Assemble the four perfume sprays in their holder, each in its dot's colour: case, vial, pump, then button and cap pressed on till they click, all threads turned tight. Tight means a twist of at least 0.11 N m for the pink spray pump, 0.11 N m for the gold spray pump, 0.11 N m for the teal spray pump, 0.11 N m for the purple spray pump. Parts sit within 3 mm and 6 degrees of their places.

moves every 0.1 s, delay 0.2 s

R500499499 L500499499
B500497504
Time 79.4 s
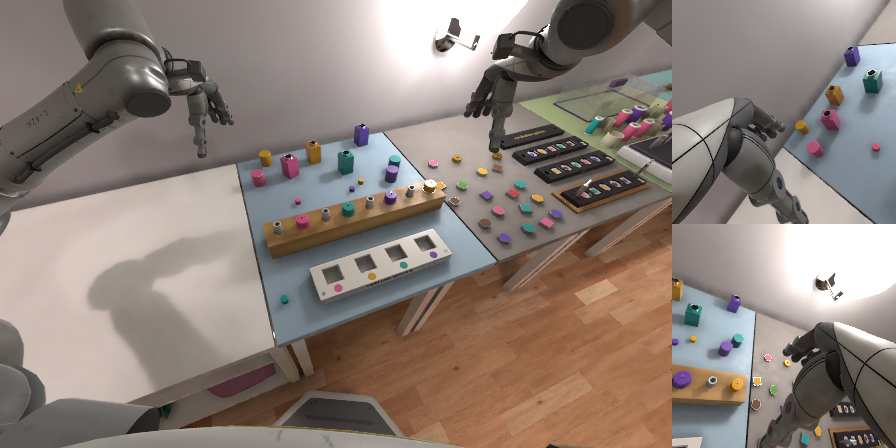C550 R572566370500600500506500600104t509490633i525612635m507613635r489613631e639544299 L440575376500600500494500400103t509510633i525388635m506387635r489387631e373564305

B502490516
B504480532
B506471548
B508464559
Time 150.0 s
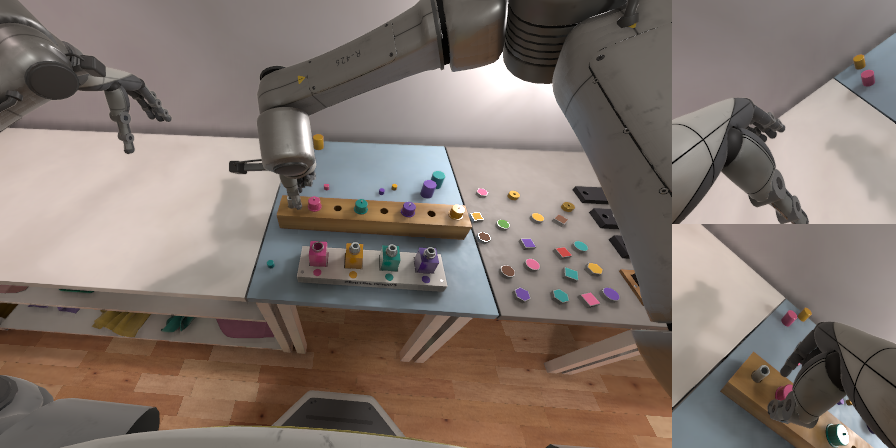C550 R480606364501600499497501600021t514525634i516577636m507547580r489544571e558512330 L404574378500600500494500400103t509510633i525388635m506387635r489387631e360558283

hold
R500499499
hold
R500500499t500502500i500497500
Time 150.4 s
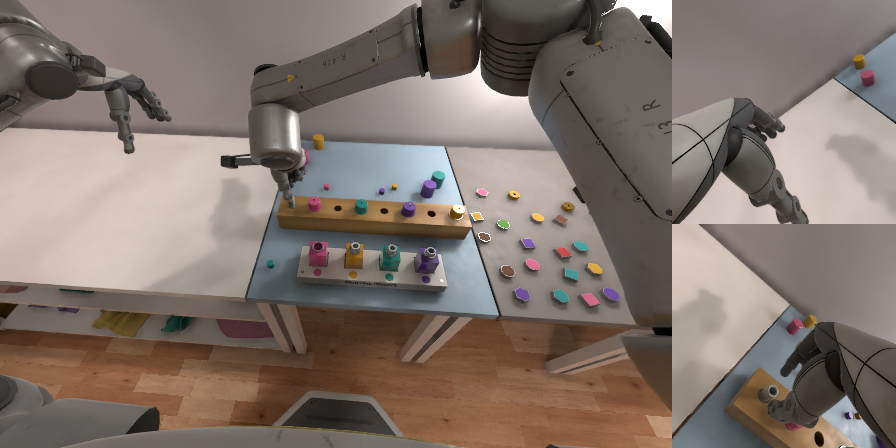C550 R476607368501600500496500600021t514525634i516577636m507547580r489544571e554516331 L404574378500600500494500400103t509510633i525388635m506387635r489387631e360558283

R501506499t501505500i500494500e497504501
R501512499e495508502
R501513499t501504500i500494500e496509502
R501511499t500504500i500494500e497509502
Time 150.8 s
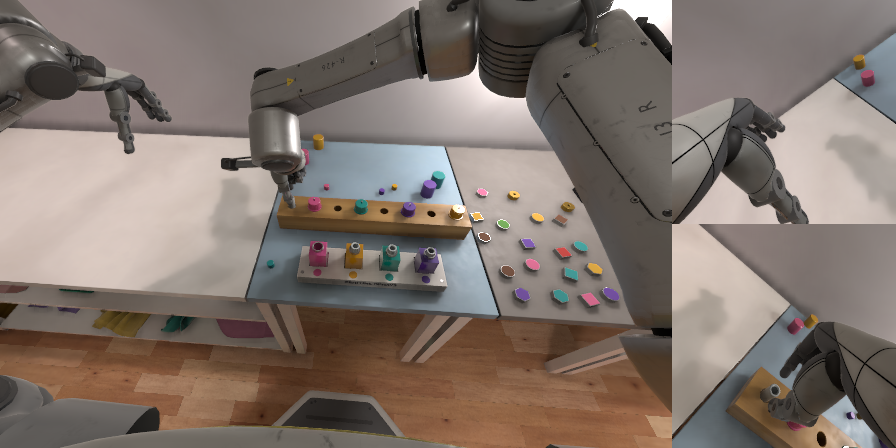C550 R475609368500600500496500600016t515528634i516574636m507547580r489544571e553516331 L404574378500600500494500400103t509510633i525388635m506387635r489387631e360558283

R501506499t500504500i500494500e498506501
Rt501504500i501494500
Rt501504500i501494500
Rt501504500i501494500
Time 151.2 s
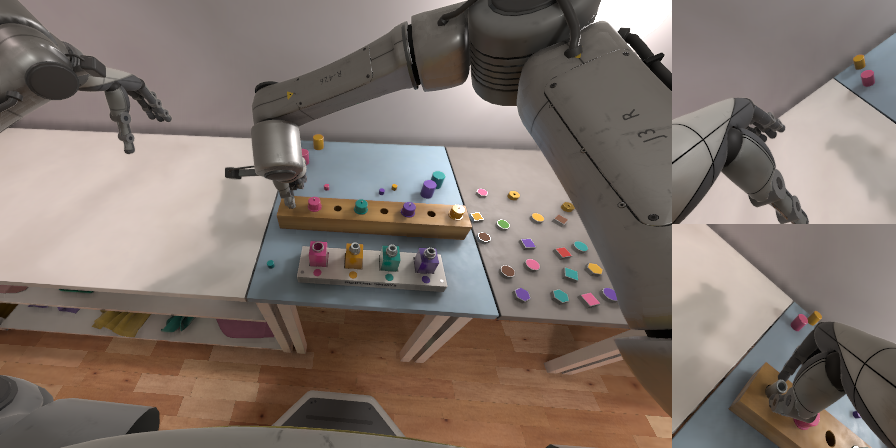C550 R475613368500600500496500600008t516533634i517567636m507547580r489544571e552518331 L404574378500600500494500400103t509510633i525388635m506387635r489387631e360558283

R501498498t500502499i500496498
R501491498t501506498i501492497m500500498r500500498
R501483499t501511496i502489495m500500496r500500497
R501474499t501512497r500500497
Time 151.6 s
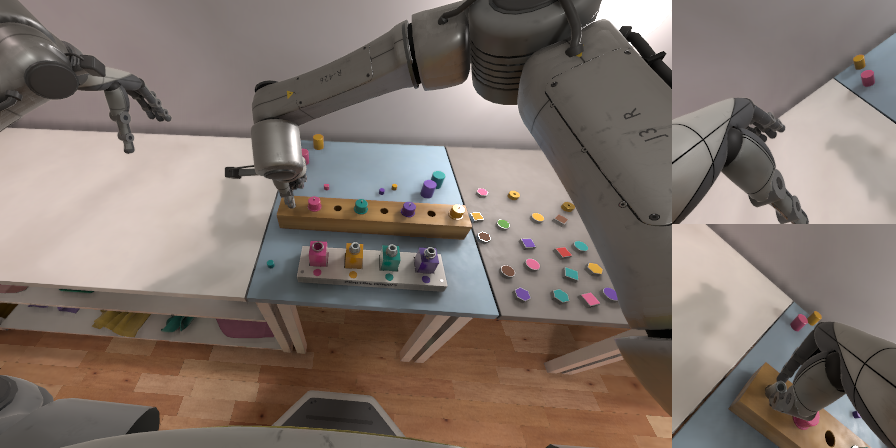C550 R475612368500600500496500600005t516534634i517564636m507547580r489544571e552518331 L404574378500600500494500400103t509510633i525388635m506387635r489387631e360558283

R502470498t501512497i502489497m500500497r500500497
R505469491t501511497m500500497r500500497
R509472482t501511497m500500497r500500497
R516476469t501510497i501488496m500500497r500500497
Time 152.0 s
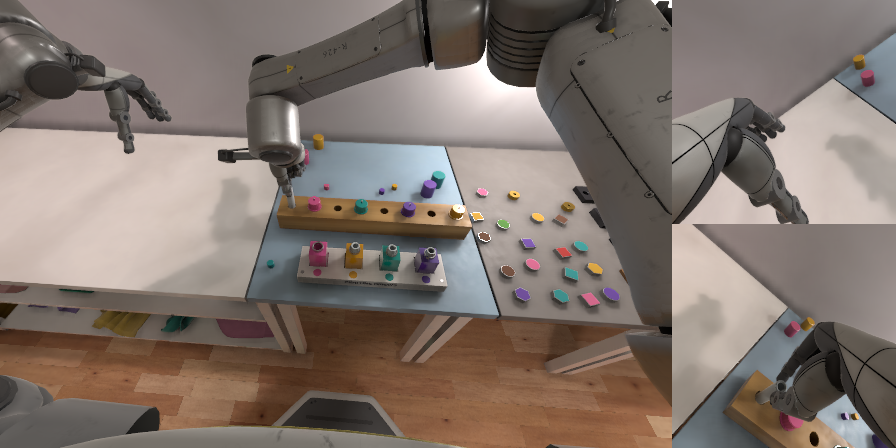C550 R476602368500600500496500600004t516535634i518563636m507547576r489544567e554513330 L404574378500600500494500400103t509510633i525388635m506387635r489387631e360558283

R521480459t501510497m500500497r500501497
R524484453
R525487452t501511497i502489496m500500497r500501497
R524492454
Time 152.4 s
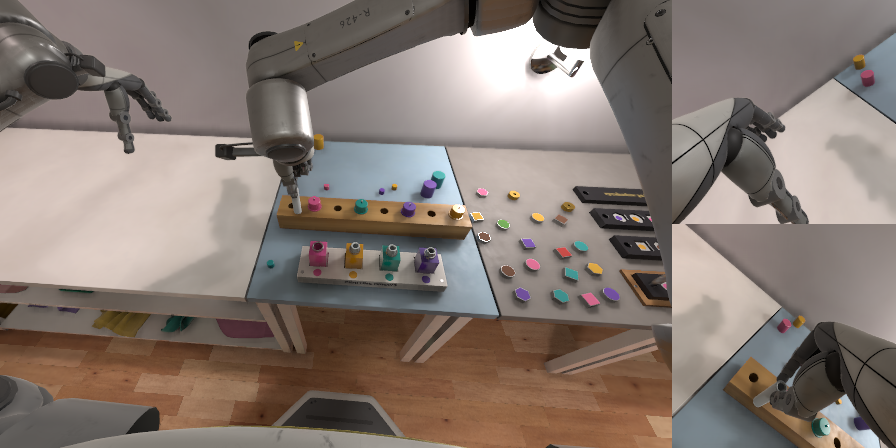C550 R482593355500600501496499600004t516535634i517563636m507547572r489545563e560503326 L404574378500600500494500400103t509510633i525388635m506387635r489387631e360558283

R522496459t501511497m500501497r500501498
R518500467e506490495
R513502475
R507502486
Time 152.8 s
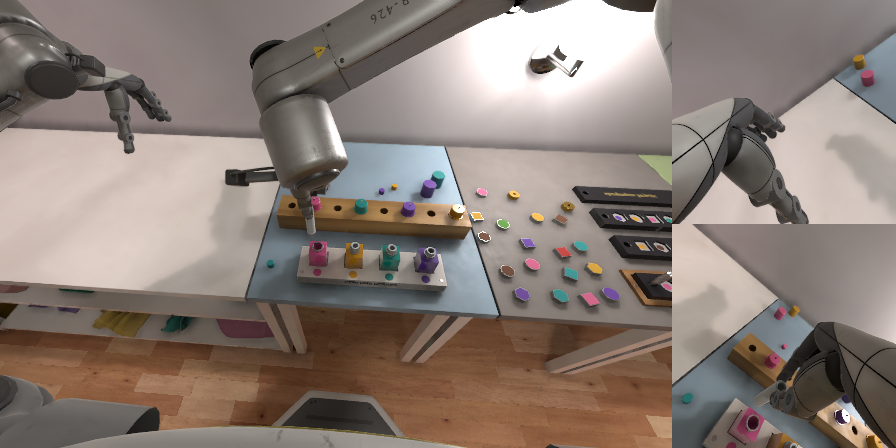C550 R492590338500600501496499600004t516535634i517563636m507548569r489546561e567496323 L404574378500600500494500400103t509510633i525388635m506387635r489387631e359558283

R503501494500500500500
hold
hold
R501505500
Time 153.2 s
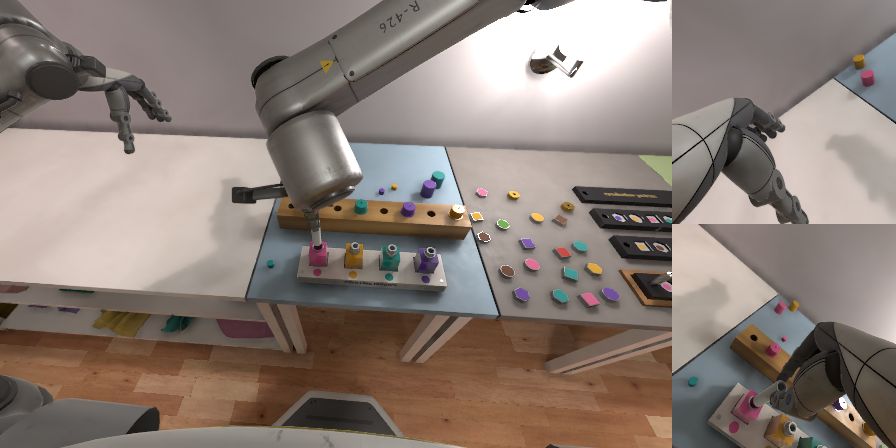C550 R494591333500600501496499600004t516535634i517563636m507549568r489546560e567494322 L404574378500600500494500400103t509510633i525388635m506387635r489387631e360558283

R501510500
R501512500
R501512500
R501517499
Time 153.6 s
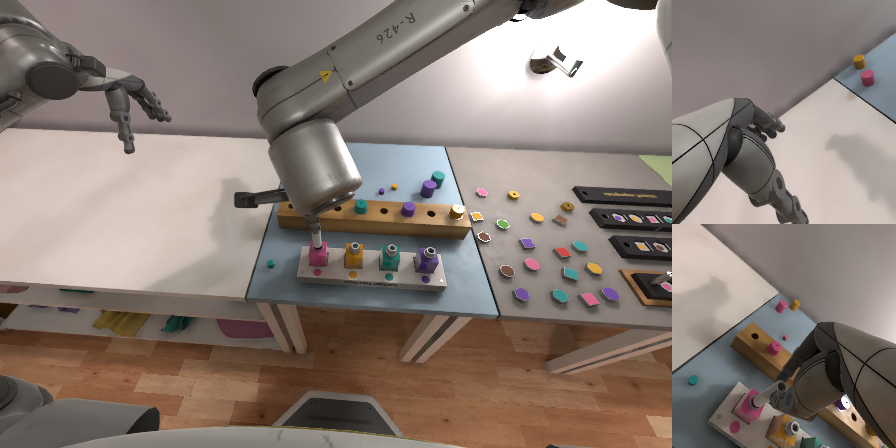C550 R494594334500600500496500600004t516535634i517563636m507549568r489546560e566495323 L404574378500600500494500400103t509510633i525388635m506387635r489387631e359558283

R501522499
R501526499
R500527499
R501523499500500500500
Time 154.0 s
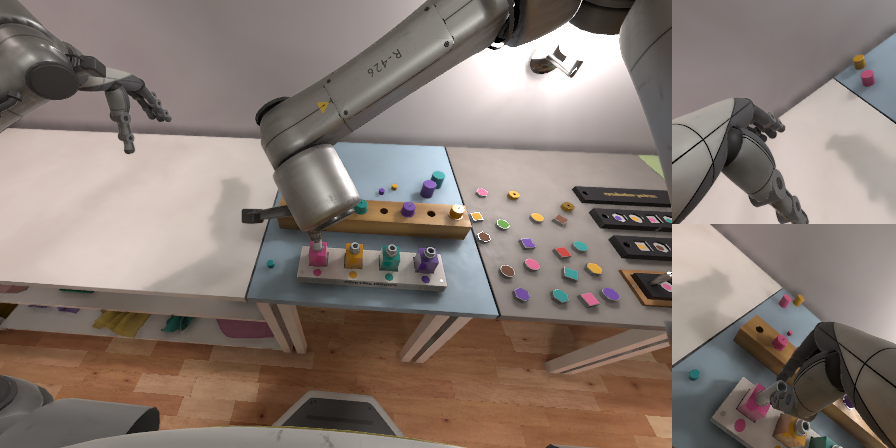C550 R494602334500600500496500600004t516535634i517563636m507549568r489546560e564500325 L404574378500600500494500400103t509510633i525388635m506387635r489387631e359558283

R501516498
R501508498
hold
hold
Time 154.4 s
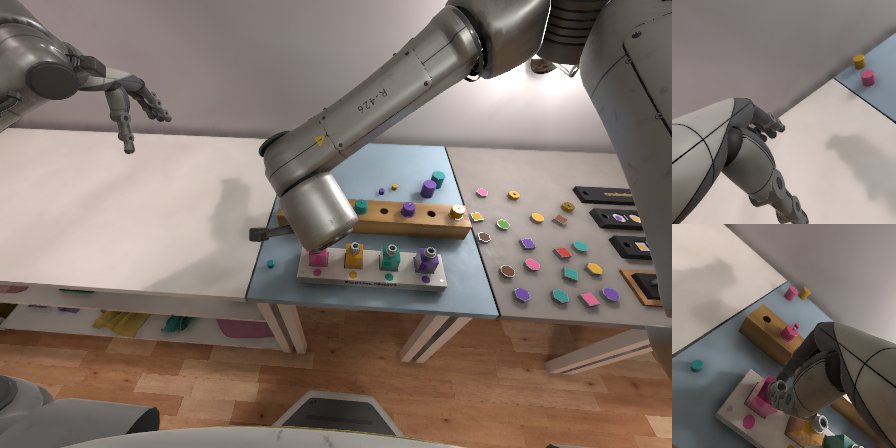C550 R494611333500600500496500600004t516535634i517563636m507549568r489546560e561507328 L404574378500600500494500400103t509510633i525388635m506387635r489387631e360558283

Rt501508498i501492498
R501500499500499500500t500503499i500497499
Rt500499500i500501500
R501499499
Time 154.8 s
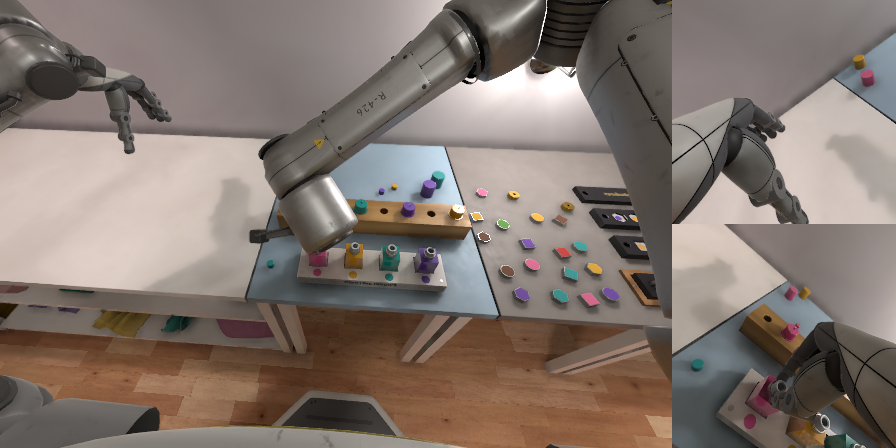C550 R494611334500600500496500600005t516535634i517563636m507549568r489546560e561508328 L404574378500600500494500400103t509510633i525388635m506387635r489387631e359558283

R501499499500499500500t500499500i500501500
Ri500501500
R501498499t500497500i500503500
R501495499t499493500i499509500m500499503r500499503
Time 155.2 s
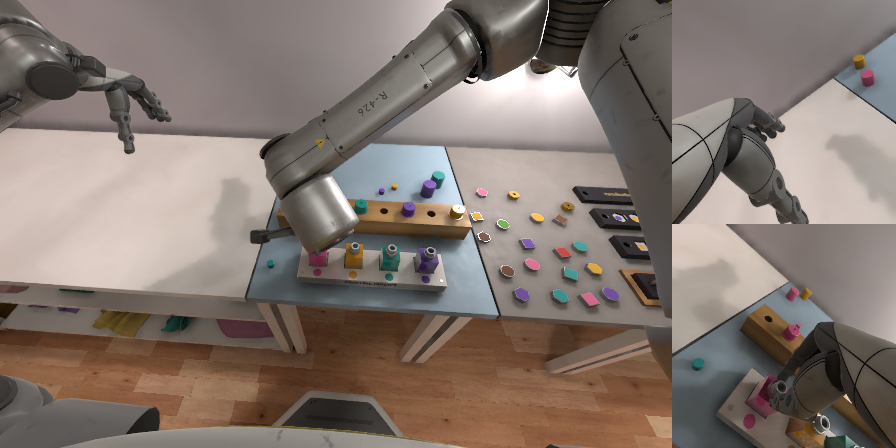C550 R494611334500600500494500600007t516533634i517565636m507549568r489546560e561508328 L404574378500600500494500400103t509510633i525388635m506387635r489387631e360558283

R501489500t499491500i499512499m500498505r500499506
R500484502i499509500m500497506r500499506
R500477505t500498500m500500507r500499506
R500473508500501500500m500501507r500499505e509482492
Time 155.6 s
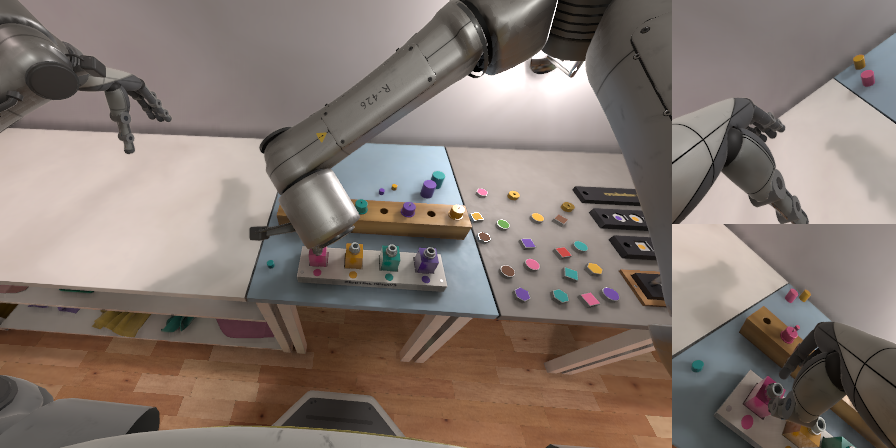C550 R494608334500600500494500600019t514526634i517574635m507547572r489545565e562506328 L404574378500600500494500400103t509510633i525388635m506387635r489387631e360558283

R500473508m500502504r500499504e508483492
R500479506500501500500m500500502e507488494
R500488503m500500501
R501495501
